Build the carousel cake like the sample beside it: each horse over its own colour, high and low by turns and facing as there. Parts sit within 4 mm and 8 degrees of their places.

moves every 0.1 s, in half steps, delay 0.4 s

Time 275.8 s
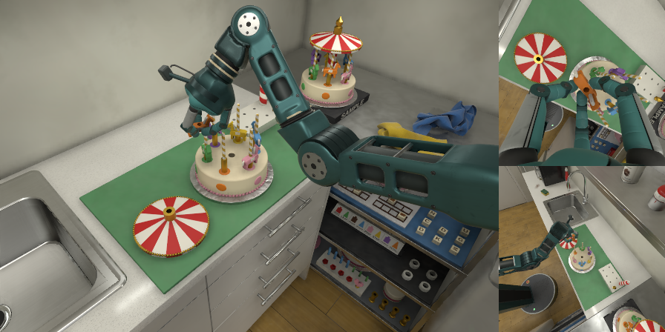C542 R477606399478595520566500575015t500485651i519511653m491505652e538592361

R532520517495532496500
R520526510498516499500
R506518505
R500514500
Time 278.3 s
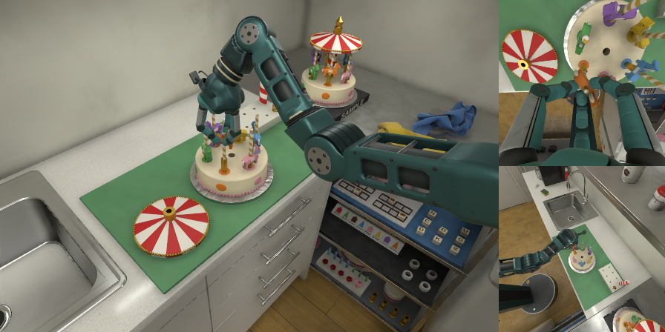C542 R488618404500600503597500525014t500485651i519511653m492505652e541592364

R500512500
R500508500
R500504500
R500502500
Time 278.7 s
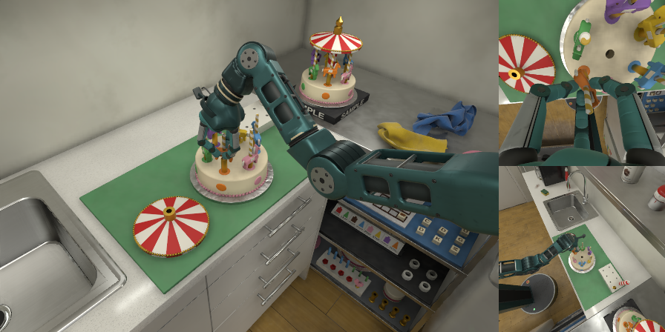C542 R488627404499600506598500520014t500485651i519511653m492505652e543600360

R500502500
hold
hold
hold
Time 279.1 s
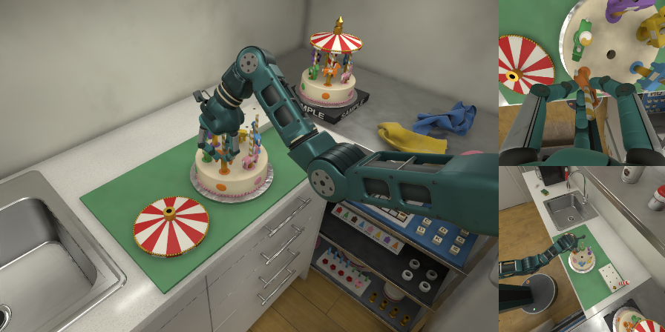C542 R488629404499600506598500520014t500485651i519511653m492505652e544601359

Rt500498500i494496497m500500498
Rt500493501i499500498m492505500
Rt500489501i503502499m486508501
Rt500490502m486508502
Ri503502501
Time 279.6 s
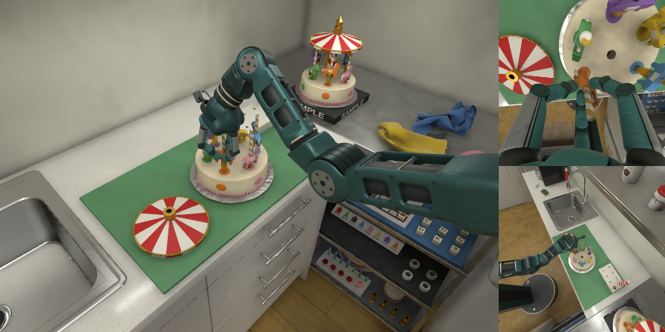C542 R488629404499600506598500520014t500485651i519511653m492505651e544601359

R500498500t500498501m496502501
R500490500
R500476500
R500454500m501500500
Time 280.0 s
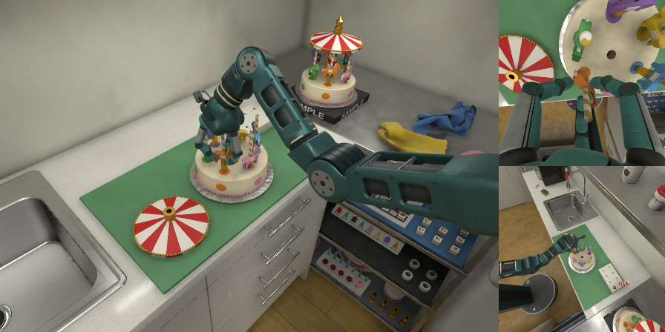C542 R488629404499600506598500520031t500475652i521512652m480511652e544601359

R500434500
R500418500
R503412502t500498500i502501500m498501500
R513422513500504500500t500497500i503502500m497502500
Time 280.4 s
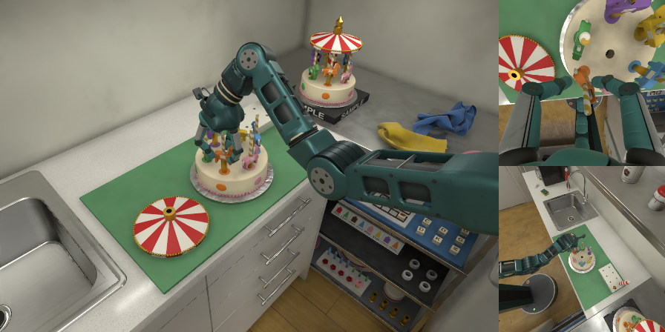C542 R488627404499600506598500520037t500473653i523513653m476514653e543600360

R528442529500510500500
R548464553502522501500
R566480572503534502500
R579494584505546504500
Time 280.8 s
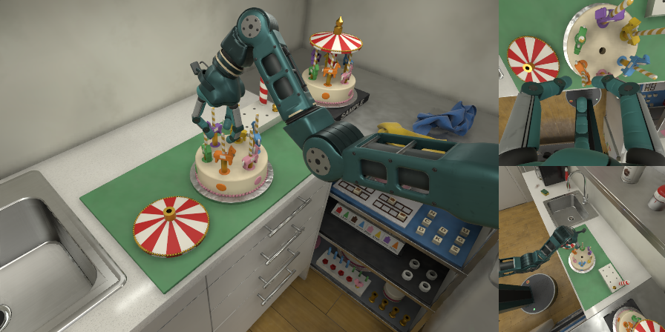C542 R488611404499600506598500520037t500473653i523513653m477513653e541592363

R584500591508552503500
R585506592508552503500
R584510591506552505500
R584514591505552506500
